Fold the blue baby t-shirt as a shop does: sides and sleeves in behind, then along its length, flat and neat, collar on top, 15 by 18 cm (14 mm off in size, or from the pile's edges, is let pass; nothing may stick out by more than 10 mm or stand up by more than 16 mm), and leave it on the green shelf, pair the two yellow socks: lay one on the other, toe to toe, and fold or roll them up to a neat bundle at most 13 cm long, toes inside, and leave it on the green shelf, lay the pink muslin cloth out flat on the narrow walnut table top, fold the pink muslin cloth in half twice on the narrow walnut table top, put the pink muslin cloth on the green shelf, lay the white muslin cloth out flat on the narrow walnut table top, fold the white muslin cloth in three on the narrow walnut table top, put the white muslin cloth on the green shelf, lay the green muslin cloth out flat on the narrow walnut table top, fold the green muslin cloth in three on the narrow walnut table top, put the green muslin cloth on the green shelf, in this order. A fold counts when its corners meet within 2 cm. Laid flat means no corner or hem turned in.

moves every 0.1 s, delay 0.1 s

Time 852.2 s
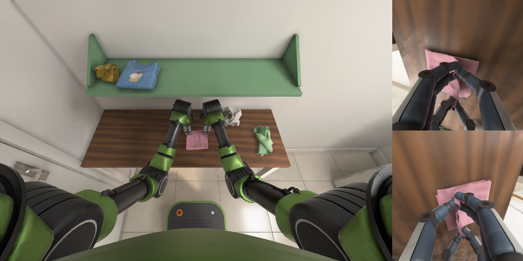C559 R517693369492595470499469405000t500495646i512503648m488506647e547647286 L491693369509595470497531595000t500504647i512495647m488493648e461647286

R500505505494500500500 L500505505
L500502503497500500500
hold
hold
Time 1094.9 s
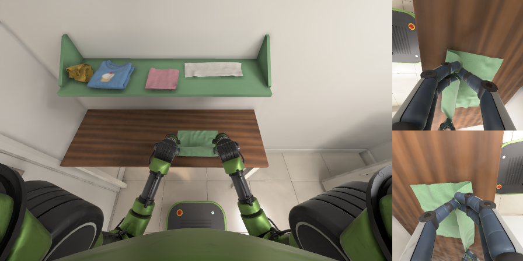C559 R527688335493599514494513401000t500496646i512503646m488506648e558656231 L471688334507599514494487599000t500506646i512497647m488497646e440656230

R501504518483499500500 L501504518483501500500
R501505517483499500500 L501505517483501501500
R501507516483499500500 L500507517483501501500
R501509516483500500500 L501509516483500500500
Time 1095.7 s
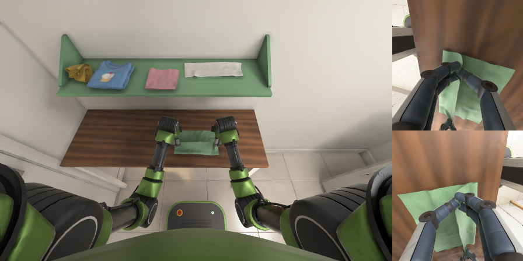C559 R528694344493597477496477403000t500496646i512503646m488506648e550655258 L471694343507597477496523597000t500506646i512497647m488497646e448655257

R501508506490500500500 L501508506490500500500
R501506504492500500500 L501506504492500500500
R500504502 L500504503495500500500
R500502501497500500500
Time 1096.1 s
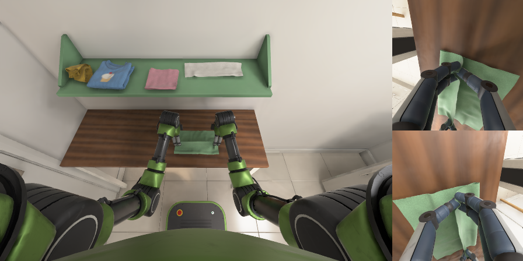C558 R532697347493594467495467406000t500496646i512503646m488506648e553655265 L476697346507594467496533594000t500506646i512497647m488497646e453655265

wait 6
R500499499
hold
hold
R500499498 L500499498
R501499497 L500499497
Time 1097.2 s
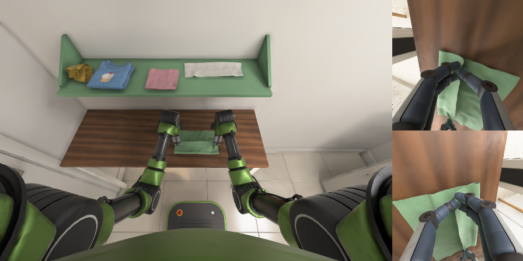C558 R532697347493594466495466406000t500496646i512503646m488506648e553655266 L475697347507594466496534594000t500506646i512497647m488497646e453655266

R500499496 L499499495
R500499496 L499499493
R500499495 L499499491
R500500495 L499500491
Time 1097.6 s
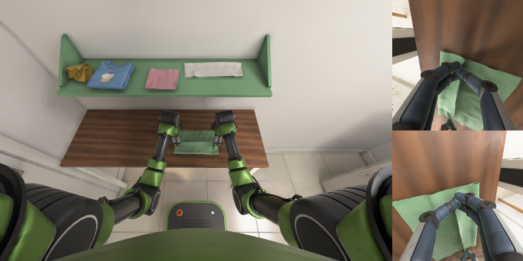C558 R532697346493594466495466406000t500496646i512503646m488506648e553655265 L475697345507594466496534594000t500506646i512497647m488497646e453655264

R500502495 L499502491
R500503496 L499504492
R500504498 L500504494
L500503496
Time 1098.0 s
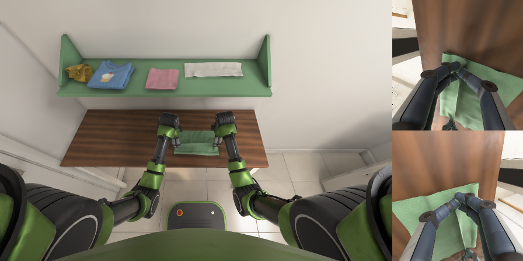C559 R528697344493594466496466406000t500496646i512503646m488506648e549654263 L471697341507594466496534594000t500506646i512497647m488497646e448655260

R500502499 L500502497
L500501498
hold
hold
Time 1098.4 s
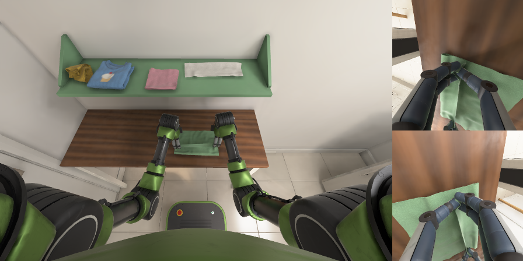C559 R528698344493594466496466406000t500496646i512503646m488506648e549654263 L471698340507594466496534594000t500506646i512497647m488497646e448655260

R501498498501500500500 L500498498501500500500
R501496497503500500500 L500496497502500500500
R501492495505500500500 L500493495505500500500
R500489492507500500500 L500489494507500500500
R500486489510500500500 L500486491510500500500
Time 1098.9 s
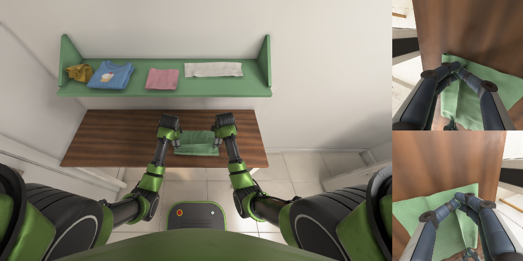C558 R532697344493595469495469405000t500496646i512503646m488506648e554656261 L475698341507595469496531595000t500506646i512497647m488497646e452656259

R500484486512500499500 L500483489512499500500
R500483484515500499500 L499483485514499500500
R500482482516501500500 L499482484516499500500
R500483482516501500500 L499483482516500500500
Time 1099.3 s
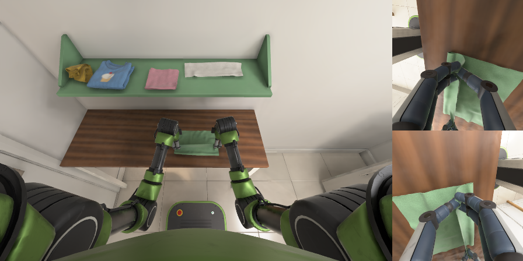C559 R528692339493598482496482402000t500496646i512503646m488506648e552656249 L471692337507598482495518598000t500506646i512497647m488497646e446657247

R500485482515501500500 L500484483516500500500
R500488484513500500500 L500488484513499500500
R500491487511500500500 L500491487511499500500
R500493490508500500500 L500494490508499500500
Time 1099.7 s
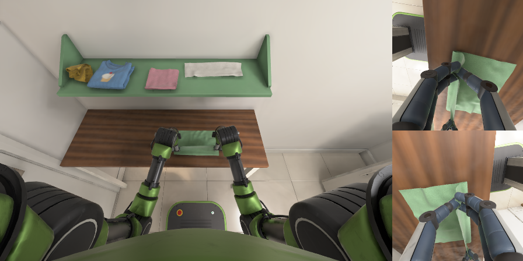C559 R528687335493600498495498400000t500496646i512503646m488506648e555657238 L471687333507600498495502600000t500506646i512497647m488497646e442657236

R500495493506500500500 L500495493506500500500
R500497497502500500500 L500497496502500500500
R500500500499500500500 L500500499499500500500
R500502504495500500500 L500502504495500500500
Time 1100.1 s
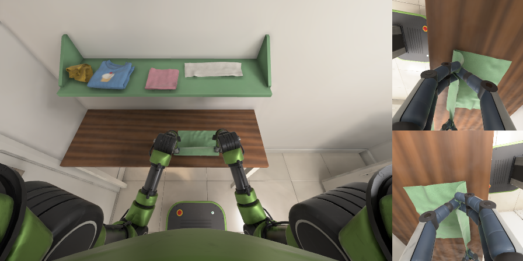C559 R528686333493600504495504400000t500496646i512503646m488506648e556657235 L471686331507600504494496600000t500506646i512497647m488497646e441656233

R500504508493500500500 L500504508493500500500
R500506511489500500500 L500506512489501500500
R501508514487500500500 L499508514487501500500
R501511517484499500500 L500511517484501500500
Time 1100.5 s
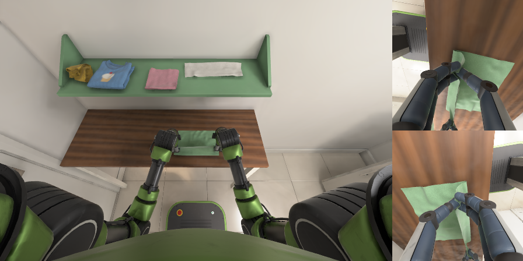C559 R528688336493600496495495400000t500496646i512503646m488506648e554657243 L471688333507600496495505600000t500506646i512497647m488497646e444657241

R500513519482499500500 L500513518482501500500
R500514518482499500500 L500514518482500500500
R501514516484500500500 L500514516484500500500
R500513512488500500500 L499513513488500500500
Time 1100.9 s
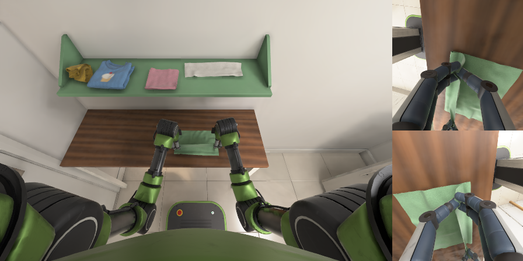C559 R528692341493597477496476403000t500496646i512503646m488506648e550655257 L471692339507597477496524597000t500506646i512497647m488497646e447656255

R501512509491500500500 L499512509491500500500
R500509506 L500509506494500500500
R500507504496500500500 L500507503
hold
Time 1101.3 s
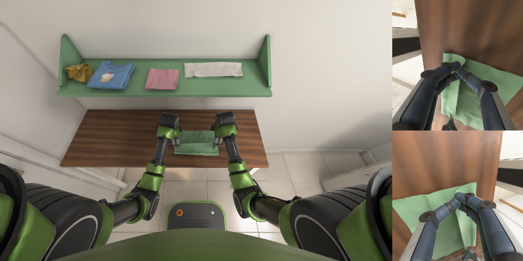C559 R532697345493594467495467406000t500496646i512503646m488506648e553655264 L475697343507594467496533594000t500506646i512497647m488497646e452655262

hold
L500500500
hold
hold
R500498498501500500500 L500498498
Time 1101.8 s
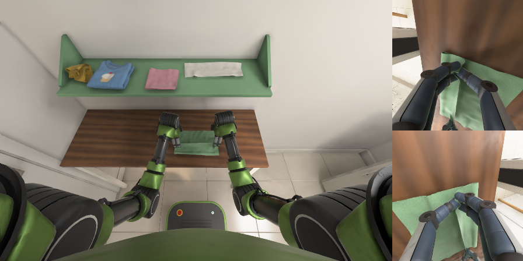C559 R528697344493594466496465406000t500496646i512503646m488506648e549654264 L471697342507594466496534594000t500506646i512497647m488497646e449654261

R500496497503500500500 L500497496502500500500
R500494494505500500500 L499494494504500500500
R500492491507500500500 L499492491507500500500
R500490488510500500500 L499489489510500500500
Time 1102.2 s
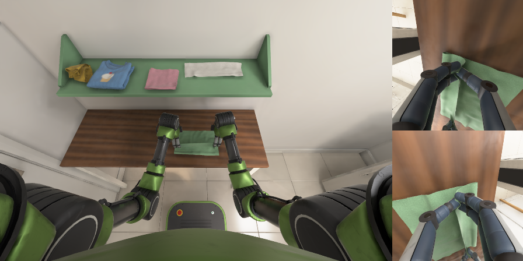C559 R532696344493595470495469405000t500496646i512503646m488506648e554656262 L475696342507595470496531595000t500506646i512497647m488497646e452656260

R500488485512500500500 L500488486512500500500
R500487483514500500500 L500487483514500500500
R500487481515501500500 L499487481516499500500
R499488480516501500500 L499488480517499500500
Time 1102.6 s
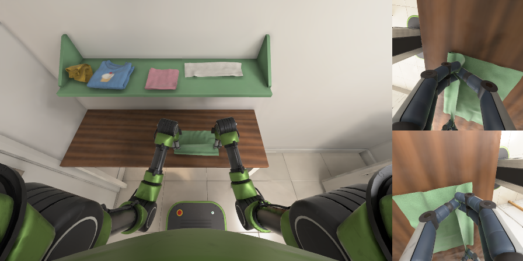C559 R528691338493599486495485401000t500496646i512503646m488506648e552656250 L471691336507599486495514599000t500506646i512497647m488497646e446657248

R499489479517501500500 L499488479517499500500
R499490478517501500500 L499490479517499500500
R499491478518500500500 L499491478517500500500
R500494479518500500500 L499494479517500500500
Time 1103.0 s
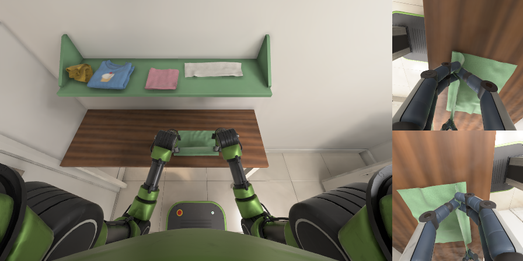C559 R527688333493600502494502400000t500496646i512503646m488506648e556657235 L471689331507600503494498600000t500505646i512497647m488497646e441656233

R500497479517500500500 L499497479517500500500
R500500479517501500500 L499500479518499500500
R499503479517501500500 L499503479518499500500
R499506480517500500500 L499506480517499499500
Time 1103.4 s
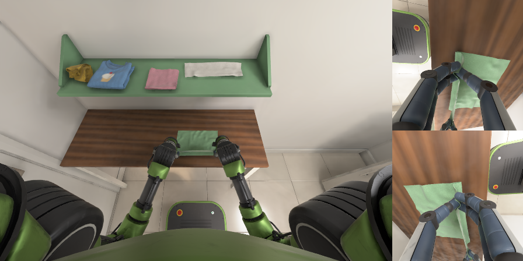C559 R527688327493598521494521402000t500496646i512503646m488506648e563654221 L470688325506597521494479598000t500505646i512497647m488497646e433653218

R499508481515500500500 L499508482515500499500
R500509484513500500500 L499509484513500500500
R500508487511500500500 L499509487510500500500
R500507491508500500500 L500507490508500500500
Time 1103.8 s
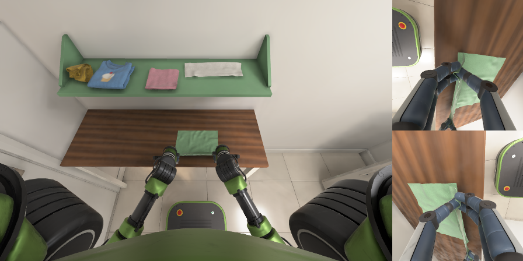C559 R527691323493593536494535407000t500497646i512503646m488506648e571650211 L470691321507593536493464593000t500505646i512497647m488497646e425649209

R500505493506500500500 L500505493506500500500
R500504496 L500503496
hold
hold
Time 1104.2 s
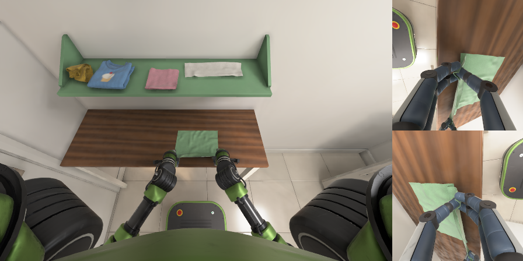C559 R527692321493591541494540409000t500497646i512503646m488506648e575648209 L470692319507591541493460591000t500505646i512497647m488497646e422648207

hold
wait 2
R500499501499500500500 L500499500499500500500
R500498502498500500500 L500499502497500500500
R501497505495500500500 L500498505495500500500
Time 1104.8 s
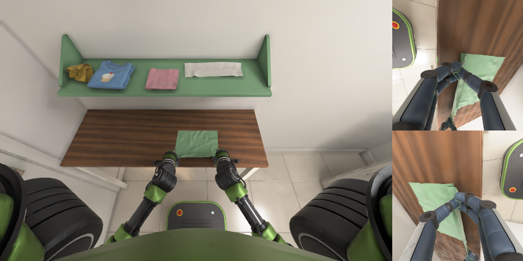C559 R527692321493591540494539408000t500497646i512503646m488506648e574649209 L470692319507591540493461592000t500505646i512497647m488497646e423648207

R501497507493500500500 L500497507493500500500
R501497510490500500500 L500497510490500500500
R501497512488500500500 L500496512488500500500
R500496514486500500500 L500496514486501500500
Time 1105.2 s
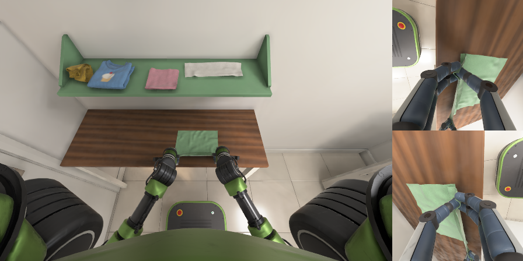C559 R527691324493595531493531405000t500496646i512503646m488506648e569651213 L470691322507595531493469595000t500505646i512497647m488497646e428651211

R501497516484499500500 L500497516484501500500
R501498517482499500500 L501498517483501500500
R501499518482499500500 L501499518482501500500
R501499518482499500500 L501500518482501500500
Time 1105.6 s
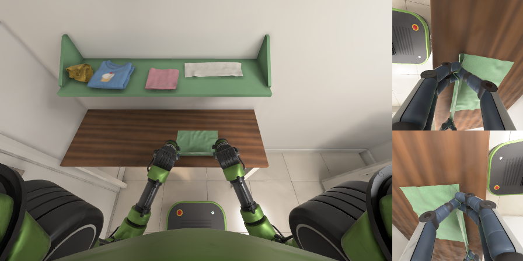C559 R527691329493599511494511401000t500496646i512503646m488506648e561655225 L470691327507599511494489599000t500505646i512497647m488497646e436655223

R501501518482499500500 L500501518482501500500
R501501519482499500500 L500501519482501500500
R501503519482499500500 L500502519482501500500
R500504520482499500500 L501504520482501500500
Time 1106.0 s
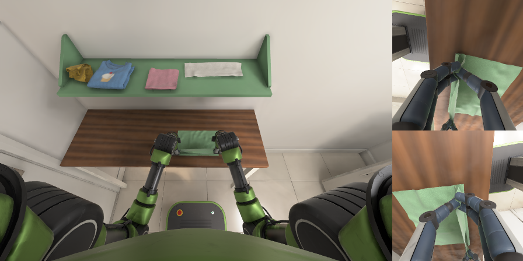C559 R527692334493600493495493400000t500496646i512503646m488506648e555657240 L471692332507600494495507600000t500505646i512497647m488497646e443657238

R501506520482499500500 L501506520482501501500
R501507520483500500500 L500507520483501501500
R501508518485500500500 L500508518485500500500
R501508515489500500500 L500508515488500500500
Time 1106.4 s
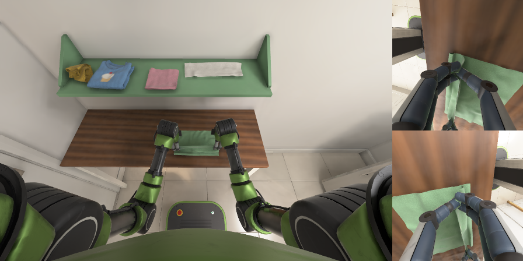C559 R528694340493596474496474403000t500497646i512503646m488506648e551656255 L471694338507596475496526597000t500505646i512497647m488497646e447656253

R501507512492500500500 L500507512491500500500
R501505508494500500500 L500505509
R501504506 L500504506497500500500
R500502503498500500500 L500502503498500500500
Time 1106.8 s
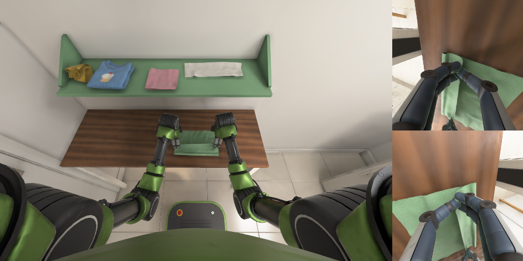C558 R532697344493594467495466406000t500497646i512503646m488506648e553655263 L475697342507594467496533594000t500505646i512497647m488497646e452656262

L500501501
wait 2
R500500500 L500500499
L500501499
R500502500 L500502499
